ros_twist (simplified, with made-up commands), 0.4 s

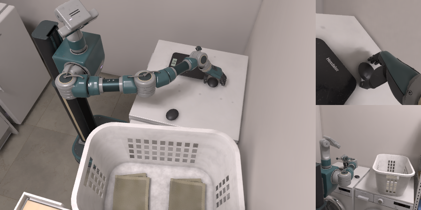R 687 229 18, 2 -3 -100, 95 33 1, 76, tips 15 5 125, 20 97 127, 4 94 125, -12 96 122, -28 98 105. Camera 652 -788 1194, -15 55 -82, 96 27 0

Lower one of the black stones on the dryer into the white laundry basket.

twist: {linear: {x: 0.000, y: 0.000, z: -0.005}, angular: {x: 0.00, y: 0.00, z: 0.00}}
gripper: {position: 0.084}
thumb: {thumb_x: 0.000, thumb_y: -0.045, thumb_z: -0.003}
index: {index_x: 0.000, index_y: 0.006, index_z: -0.004}
middle: {middle_x: 0.000, middle_y: 0.012, middle_z: 0.000}
ring: {ring_x: 0.000, ring_y: 0.000, ring_z: 0.000}
little: {little_x: 0.000, little_y: -0.003, little_z: 0.000}
